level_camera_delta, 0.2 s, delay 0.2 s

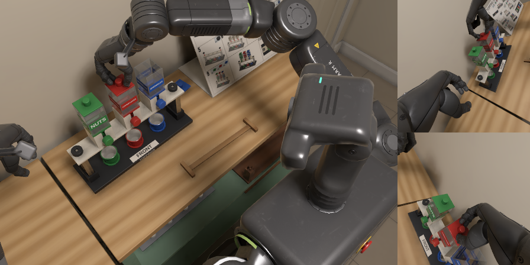R -202 611 574, 0 100 0, -95 0 32, 25, tips 15 27 125, 23 67 125, 7 67 125, -10 41 65, -21 39 59. L -354 594 334, 0 100 0, 12 0 -99, 25, tips 15 -27 124, 24 -67 126, 6 -67 125, -10 -40 66, -21 -39 60. Base. Camera 905, -1 83 56, 100 1 0

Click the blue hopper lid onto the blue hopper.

R507474512505495498501t500500500r500499501l500500501 L500500500500500500499t500500500m500500500r500500500l500500500 B500500500
